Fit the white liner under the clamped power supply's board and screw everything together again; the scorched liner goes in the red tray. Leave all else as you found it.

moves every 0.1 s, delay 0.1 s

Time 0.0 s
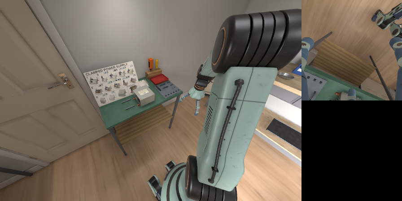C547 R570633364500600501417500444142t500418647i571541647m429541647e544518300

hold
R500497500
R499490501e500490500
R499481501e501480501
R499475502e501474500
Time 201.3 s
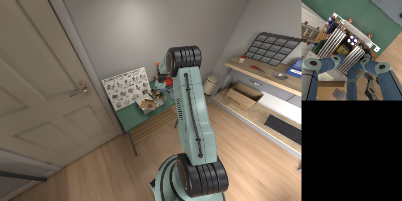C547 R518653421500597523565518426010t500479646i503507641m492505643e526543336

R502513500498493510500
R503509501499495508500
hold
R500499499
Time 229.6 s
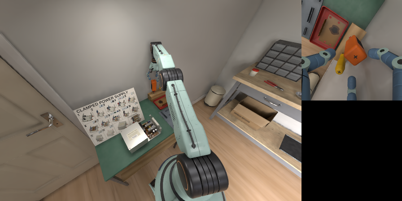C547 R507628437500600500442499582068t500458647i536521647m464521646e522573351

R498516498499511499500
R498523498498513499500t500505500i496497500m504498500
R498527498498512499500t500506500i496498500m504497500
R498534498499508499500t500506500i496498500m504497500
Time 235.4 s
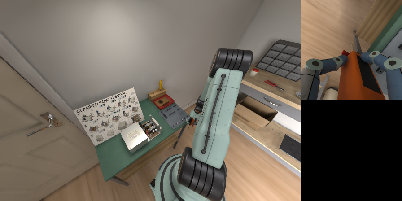C547 R586686360500600499444501583034t500483645i523514646m472515646e566544332

R503485495
R507470491
R506453492
R501441497
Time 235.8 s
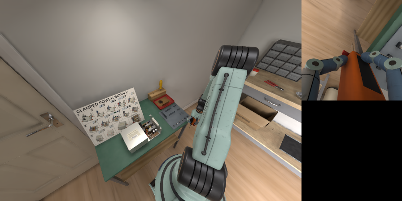C547 R587680358500600499444501583034t500483645i523514646m472515646e565539327

R495435498t500524486m539482476
R489436497
R476442493
R462450488
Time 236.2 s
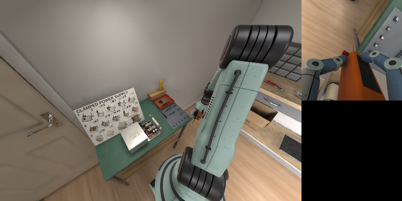C547 R585653356500600500444500583034t500483645i523514646m472515646e556523311

R453458485
R447464484
R443473482
R441481481
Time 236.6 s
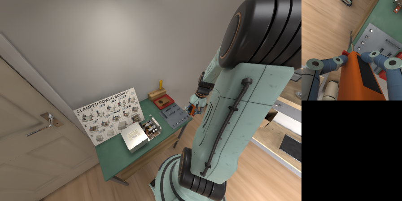C547 R566634350501600500444501583034t500483645i524514646m472515646e542512292

R438490480
R437496480
R436499480500500501500
R436499480
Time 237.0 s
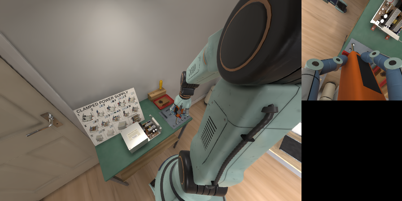C547 R540630342501600500444501583034t500483645i524514646m472515646e534509278

R437499480
R439502480
R455519485t499523487i461482474m539481475
R472536491
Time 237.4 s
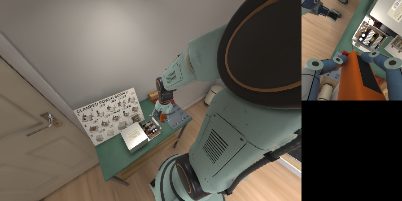C547 R512630334502600500444501583034t500484645i524514646m472516646e532508274

R487542497
R496537499
R500522499
hold
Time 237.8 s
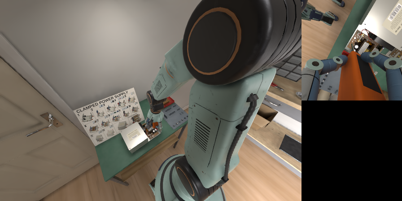C547 R505646331501600499444501583034t500483645i524514646m472516645e524512287

hold
hold
R496507497501500502500
R492514495502500504500
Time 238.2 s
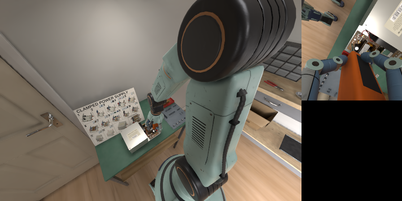C547 R505648331500600500444500583034t500483645i524514646m472516645e524512289

R494512496502500503500
R499506499
R500502500
hold
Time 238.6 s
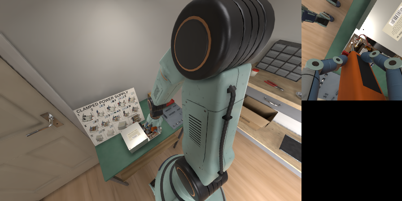C547 R503653330496600502444496583034t500483645i524513646m472516645e522514292

hold
R501501499
R501504499t499522487i461483473m540481474
R501504500
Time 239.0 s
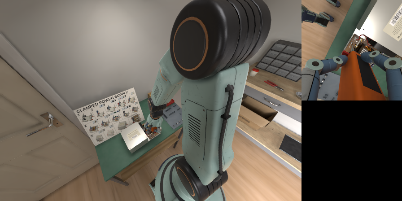C547 R503654330496600502444496583034t500483645i524513646m472516645e522514293

R500503500
R500504500
R500505500
R500506500
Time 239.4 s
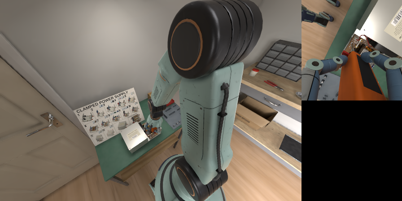C547 R503655330496600502444496583034t500484645i524514645m472516645e521514295

R500508499
R500508499t500526484i464479476m536479478
hold
hold
